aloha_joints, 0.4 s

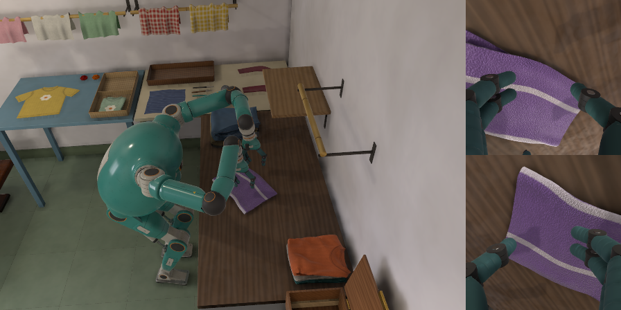R joints 122 61 -64 118 92 -101 -72, 480 -113 877, 20 -7 -98, -89 40 -21, 64, tips 0 -41 145, 12 40 146, -12 40 147. L joints 126 52 -69 103 -88 91 54, 528 36 881, 19 -7 -98, 89 -41 21, 65, tips 0 41 146, 12 -40 147, -12 -40 147. Torso joints 301. Base. Camera 580 -1342 2170, -9 74 -67, 100 7 -5
[2.199, 0.913, -1.204, 1.796, -1.540, 1.596, 0.949, 0.51, 0.000, 0.041, 0.146, 0.012, -0.040, 0.147, -0.012, -0.040, 0.147, 2.128, 1.070, -1.124, 2.056, 1.607, -1.760, -1.254, 0.51, 0.000, -0.041, 0.145, 0.012, 0.040, 0.146, -0.012, 0.040, 0.147, 0.301, 0.000, 0.000, 0.000]

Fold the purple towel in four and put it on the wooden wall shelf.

[2.177, 0.847, -1.216, 1.680, -1.487, 1.626, 0.710, 0.52, 0.000, 0.042, 0.146, 0.012, -0.040, 0.147, -0.012, -0.040, 0.147, 2.105, 1.044, -1.132, 2.065, 1.688, -1.740, -1.023, 0.51, 0.000, -0.041, 0.145, 0.012, 0.040, 0.146, -0.012, 0.040, 0.147, 0.302, 0.000, 0.000, 0.000]
